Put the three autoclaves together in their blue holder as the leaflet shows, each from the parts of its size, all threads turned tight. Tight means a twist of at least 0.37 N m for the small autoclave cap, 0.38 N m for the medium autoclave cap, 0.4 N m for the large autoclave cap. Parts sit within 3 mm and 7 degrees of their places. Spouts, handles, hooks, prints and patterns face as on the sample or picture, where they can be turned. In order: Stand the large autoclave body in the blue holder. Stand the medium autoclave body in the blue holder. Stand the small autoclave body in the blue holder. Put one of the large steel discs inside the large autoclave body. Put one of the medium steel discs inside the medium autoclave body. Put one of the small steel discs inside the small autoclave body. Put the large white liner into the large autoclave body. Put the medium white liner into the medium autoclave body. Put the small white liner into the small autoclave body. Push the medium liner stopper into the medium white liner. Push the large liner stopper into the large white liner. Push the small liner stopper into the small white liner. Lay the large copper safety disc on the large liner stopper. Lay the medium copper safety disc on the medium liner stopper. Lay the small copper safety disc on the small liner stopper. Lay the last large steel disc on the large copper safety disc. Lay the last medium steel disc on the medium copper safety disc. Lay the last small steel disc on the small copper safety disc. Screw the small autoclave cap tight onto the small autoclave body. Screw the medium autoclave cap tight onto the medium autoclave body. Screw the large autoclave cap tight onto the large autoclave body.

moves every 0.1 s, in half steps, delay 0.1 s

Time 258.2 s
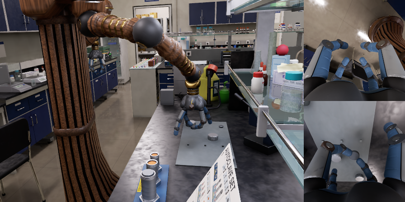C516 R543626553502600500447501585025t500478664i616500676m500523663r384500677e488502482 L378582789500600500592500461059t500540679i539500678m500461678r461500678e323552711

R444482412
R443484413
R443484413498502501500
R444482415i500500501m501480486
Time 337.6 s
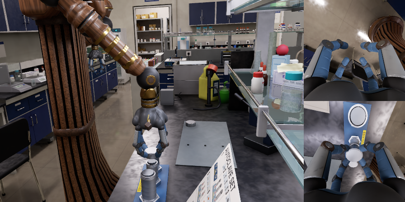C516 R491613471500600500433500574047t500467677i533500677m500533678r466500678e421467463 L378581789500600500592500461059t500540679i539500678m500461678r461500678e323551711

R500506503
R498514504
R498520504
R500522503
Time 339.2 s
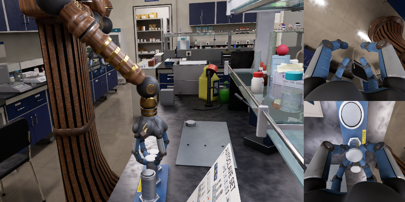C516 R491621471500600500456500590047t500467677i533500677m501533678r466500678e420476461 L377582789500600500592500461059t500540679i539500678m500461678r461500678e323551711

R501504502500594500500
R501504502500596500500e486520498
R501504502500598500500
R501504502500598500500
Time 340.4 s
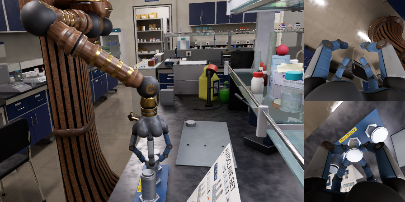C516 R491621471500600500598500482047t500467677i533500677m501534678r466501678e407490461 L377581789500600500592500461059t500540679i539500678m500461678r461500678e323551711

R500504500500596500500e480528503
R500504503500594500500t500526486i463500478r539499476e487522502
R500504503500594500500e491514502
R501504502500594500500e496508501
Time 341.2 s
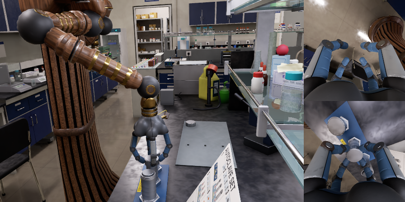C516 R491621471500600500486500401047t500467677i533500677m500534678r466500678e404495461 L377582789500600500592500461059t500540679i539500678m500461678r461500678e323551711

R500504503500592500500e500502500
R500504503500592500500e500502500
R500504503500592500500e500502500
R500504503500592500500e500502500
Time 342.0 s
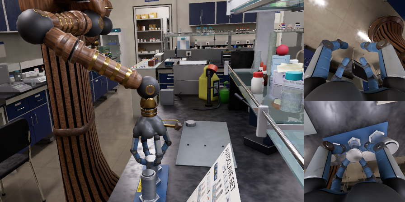C516 R491621471500600500408500460047t500467677i533500677m500533678r466500678e404495461 L377582789500600500592500461059t500540679i539500678m500461678r461500678e323551711

Rt500525487i464499480m499463478r538499478
R500502503500496500500t500512494i482500492m500481491r519500491
R501500504500494500500t500499500i499500500m500499500r501500500
R501498504500494500500i501500500m500501500r499500500
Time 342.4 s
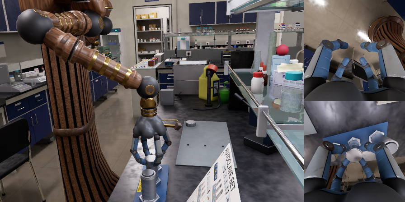C516 R491621471500600500409500458049t500465678i534500678m500534678r465500678e404495461 L377581789500600500592500461059t500540679i539500678m500461678r461500678e323551711

R501498504500492500500t500499500i501500500m500501500r499500500
R502498503500480500500t500499500i501500500m500501500r499500500
R502496503500464500500t500498500i502500500m500502500r498500500
R502496503500438500500t500493500i507499500m500508500r493501500e515480496
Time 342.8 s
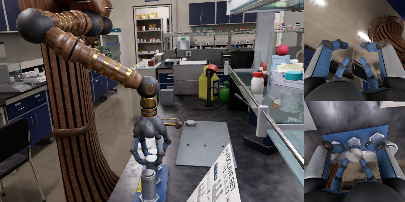C516 R491621471500600500417500444054t500463678i536501678m500537679r463499678e405494461 L377581789500600500592500461059t500540679i539500678m500461678r461500678e323551711

R500498503500416500500t500494501e520472497
R500498503498406501500e535458497
R501498502500404500500t500498500e530456497
R503498500500404500500t500499500
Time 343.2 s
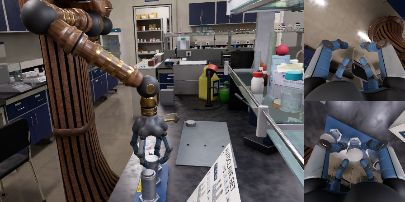C516 R491621471500600500481500402067t500457678i543500678m500544678r457500678e411485461 L378581789500600500592500461059t500540679i539500678m500461678r461500678e323551711

R501500502500404500500i501500500e520478500
R500498503500404500500
R500498503500404500500e516480501
R501498502500406500500
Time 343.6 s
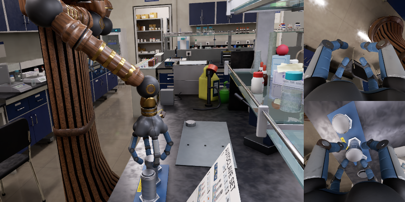C516 R491621471500600500545500411068t500456679i543500678m500544678r457500678e414481461 L377581789500600500592500461059t500540679i539500678m500461678r461500678e323551711

R502498503500406500500e523482500
R500498503498404501500
R501498502498406501500
R500500503500408500500e514488502
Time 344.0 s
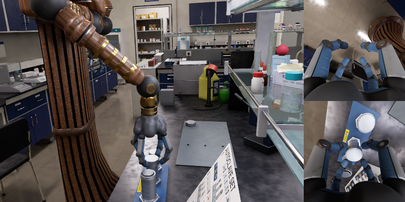C516 R491621471500600500593500463068t500456679i544500678m500544678r457500678e418477461 L378581789500600500592500461059t500540679i539500678m500461678r461500678e323551711

R501500502500408500500
R501498502500408500500e514486502
R500498500500410500500
R500498503500410500500e514486502
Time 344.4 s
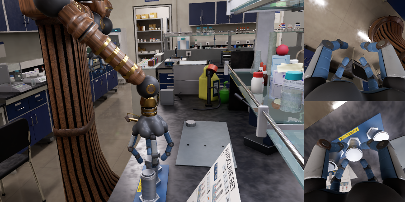C516 R491621471500600500594499533068t500456679i544500678m500544678r457500678e421474461 L378581789500600500592500461059t500540679i539500678m500461678r461500678e323551711

R500498503498408501500
R501498502498408501500
R501500502500410500500e514490502
R501498502500410500500
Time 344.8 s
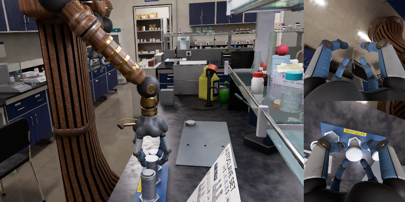C516 R491621471500600500550500586068t500456679i544500678m500544678r457500678e424472462 L378581789500600500592500461059t500540679i539500678m500461678r461500678e323551711

R500498503500408500500e514490502
R500498503500408500500
R501498502500408500500
R500498503500410500500e512490503
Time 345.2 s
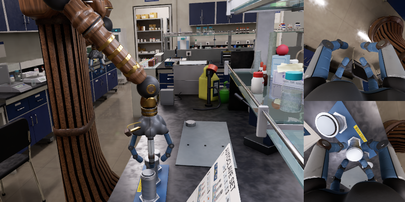C516 R491621471500600501481499598068t500456679i544500678m500544678r457500678e426470462 L378581789500600500592500461059t500540679i539500678m500461678r461500678e323551711

R500498503499410498500
R501498502499408498500e512488503
R501498502498408501500
R500498503498408501500
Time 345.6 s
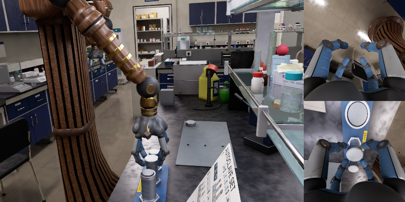C516 R491621471500600500422500562068t500456679i544500678m500544678r457500678e429467463 L377581789500600500592500461059t500540679i539500678m500461678r461500678e323551711

R500500503500410500500
R498498501500410500500e507492502
R498498501500424500500
R501498502500460500500
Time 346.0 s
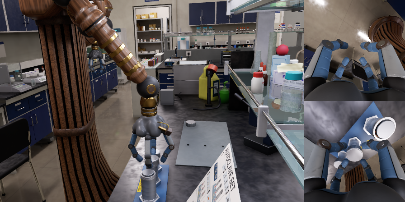C516 R491621471500600500400500501068t500456679i544500678m500544678r457500678e430466463 L378581789500600500592500461059t500540679i539500678m500461678r461500678e323551711

hold
R501498502500500500500
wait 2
R501498502500502500500t500504500i497500500m500496500r503500500
R502498503500504500500i496500500r504500500e485510496
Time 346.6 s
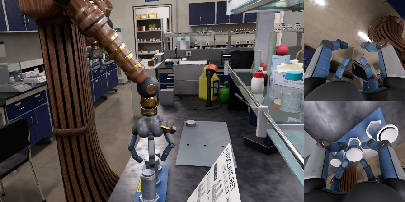C516 R491621471500600500400500497068t500457679i544500678m500544678r457500678e430467463 L378581789500600500592500461059t500540679i539500678m500461678r461500678e323551711

R500500503500506500500t500504500m500496500e478518494
R498500501500508500500t500504500i496500500m500496500r504500500e479516496
R500498503500520500500t500504500i496500500m500496500r504500500e486510498
R500498503500536500500t500504500m500496500r504500500e503498500
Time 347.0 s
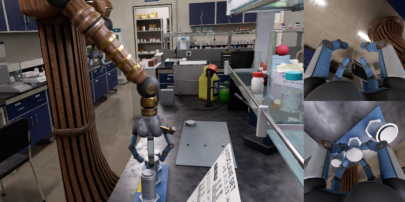C516 R491621471500600500400500503057t500462679i539500678m500539679r462500678e426470462 L377582789500600500592500461059t500540679i539500678m500461678r461500678e323552711

R500500503500560500500t500504500i496500500m500496500r504500500e508494501
R501502502498582501500t500504500i496500500m500496500r504500500
R501502502498590501500t500499500i501500500m500501500r504500500
R500502503500590500500t500507497i490500496m500489496r509499496e490510497
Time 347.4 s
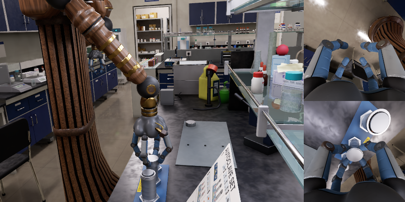C516 R491621471500600500414500552051t500466679i536500679m501536679r465501679e426470462 L378582789500600500592500461059t500540679i539500678m500461678r461500678e323551711

R500504503500592500500t500518491i474500487m499473487r524499487
R500502503500592500500t500528484i461501477m499461477r537499477e489510498
R500500503500592500500t500529484i460501476m499461476r538500477
R500500503500592500500i461501477
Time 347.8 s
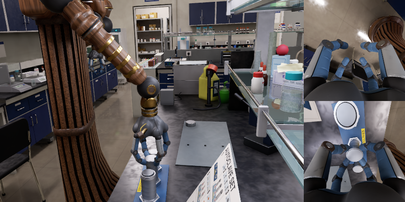C516 R491621471500600500469500595047t500467678i534500677m500534678r468500677e424473462 L378582789500600500592500461059t500540679i539500678m500461678r461500678e323552711

R500500503500592500500e490510497
R500500503500592500500
R501500504500592500500
R501500504500592500500e489514498
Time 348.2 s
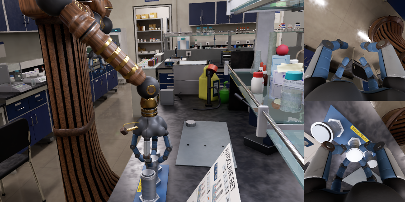C516 R491621471500600500538500592047t500467678i534500677m500534678r468500677e420476461 L377581789500600500592500461059t500540679i539500678m500461678r461500678e323551711

R501500504500590500500
R501500504500592500500
R501500504500594500500e482516499
R501500504500594500500
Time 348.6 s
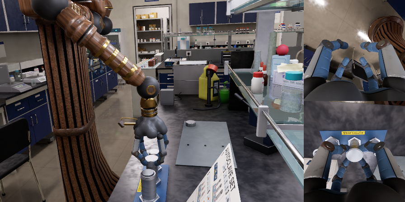C516 R491622471500600500590500545047t500467678i534500677m500534678r467500677e417479461 L378581789500600500592500461059t500540679i539500678m500461678r461500678e323551711

R501500504500596500500e484516499
R502500503500596500500
R502500503500596500500e484518499
R502500503502596499500
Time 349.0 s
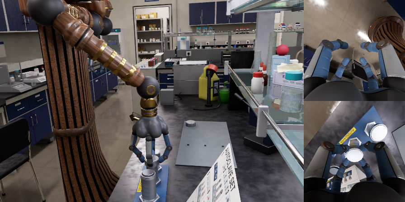C516 R491622471500600500593500464047t500467678i534500677m500534678r467500677e414483461 L377581789500600500592500461059t500540679i539500678m500461678r461500678e323551711

R502500503500596500500e480520500
R502500503500596500500
R502498503500594500500e483518500
R502500503499594498500
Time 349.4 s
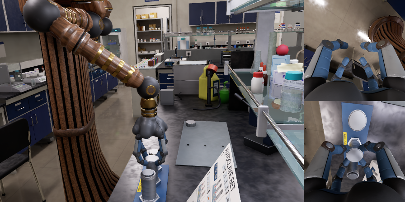C516 R491622471500600500552500415047t500467678i534500677m500534678r467500677e410487461 L377581789500600500592500461059t500540679i539500678m500461678r461500678e323551711

R502500503499596498500i462499477m501461476r538500477e481522502
R502498503500596500500
R502500503500596500500
R501500502500594500500e482526503
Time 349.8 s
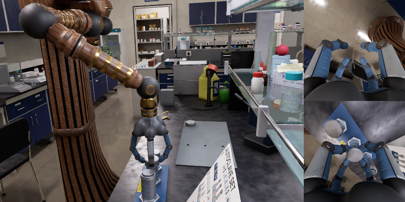C516 R491622471500600500482500402047t500467678i534500677m500534678r468501677e405494461 L377581789500600500592500461059t500540679i539500678m500461678r461500678e323551711

R501498502500592500500e491512502
R501498502500592500500e496504501
R501498502499592498500e503500500
R501498502499574498500e500496500
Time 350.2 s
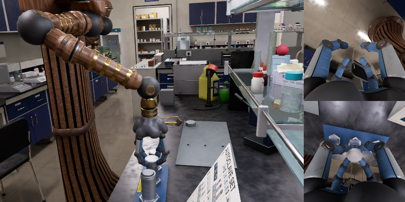C516 R491622471500600500421500438047t500467678i534499677m501534678r468501677e404495461 L377581789500600500592500461059t500540679i539500678m500461678r461500678e323551711

R501498502500536500500
hold
R501498502500500500500
hold
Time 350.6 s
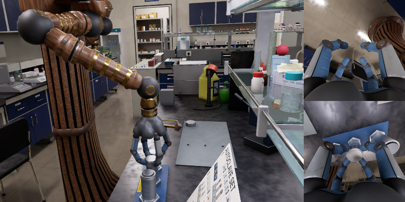C516 R491622471500600500408500460047t500467678i534499677m501534678r468501677e404495461 L377581789500600500592500461059t500540679i539500678m500461678r461500678e323551711

Rt500516492i477500489m500477489r522500489
R501498502500496500500t500502499i498500499m500497499r502500499
R501496502500492500500t500499500i501500500m500501500r499500500
R501496502500494500500t500499500i501500500m500501500r499500500
R501496502500488500500t500499500i501500500m501501500r499500500
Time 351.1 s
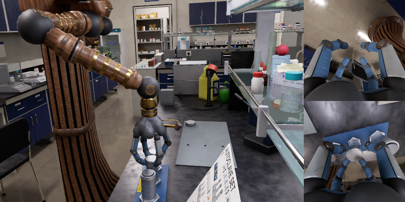C516 R491621471500600500410500456051t500465678i536500678m500536678r465500678e404495461 L377581789500600500592500461059t500540679i539500678m500461678r461500678e323551711

R501496502500476500500t500498500i502500500m501502500r499500500
R500498503500456500500t500493500i506500500m501506500r494501500e509486498
R500498503500428500500m500506500r492501500
R502498503500410500500r494500500e525468496
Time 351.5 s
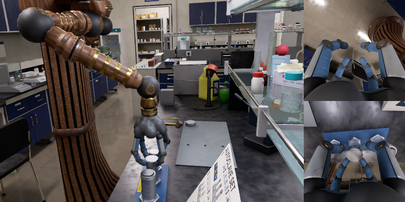C516 R491621471500600500425500434060t500460678i540500678m501540678r461500678e406492461 L377581789500600500592500461059t500540679i539500678m500461678r461500678e323551711

R501498502500406500500i502500501e535452497
R501498502500404500500
R500498503500404500500e517474500
R501498502500404500500
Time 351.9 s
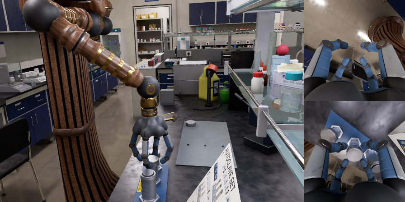C516 R491621471500600500488500401066t500457678i543500679m500543678r457500678e412484461 L378581789500600500592500461059t500540679i539500678m500461678r461500678e323551711

R501498502500404500500r500500501e520480500
R500498503500404500500
R501498502500406500500e518480501
R500500503500406500500
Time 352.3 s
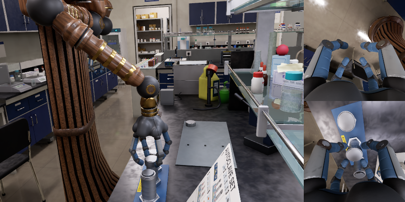C516 R491621471500600500559500419066t500457678i543500679m500543678r457500679e416480461 L377581789500600500592500461059t500540679i539500678m500461678r461500678e323551711

R501498502500406500500e516482501
R501498502500406500500
R500500503498408501500e518484501
R500500503500408500500
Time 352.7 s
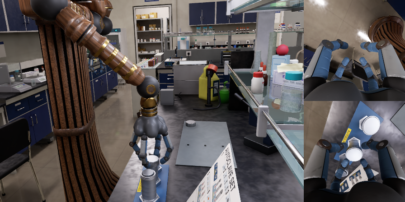C516 R491621471500600500598500479066t500457678i543500679m500543678r457500679e420476461 L377581789500600500592500461059t500540679i539500678m500461678r461500678e323551711

R501496502500408500500e514484502
R501498502500410500500
R502498503500410500500e514484502
R500498503498408501500
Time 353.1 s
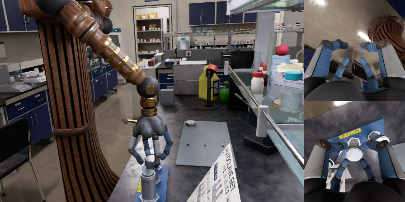C516 R491621471500600501588500547066t500457678i543500679m500543678r457500679e423473461 L377581789500600500592500461059t500540679i539500678m500461678r461500678e323551711

R500498503497408500500e514488502
R501498502500410500500
R501498502500410500500e514492502
R500500503500408500500
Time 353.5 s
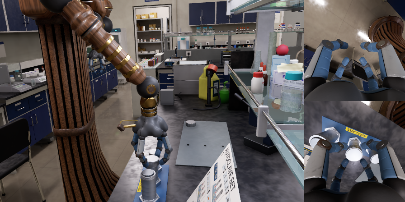C516 R491621471500600500528500596066t500457678i543500679m500543678r457500679e425471462 L377581789500600500592500461059t500540679i539500678m500461678r461500678e323551711

R500498503500408500500e512488503
R500498500500408500500
R501498502500408500500
R501498502500410500500e511492502
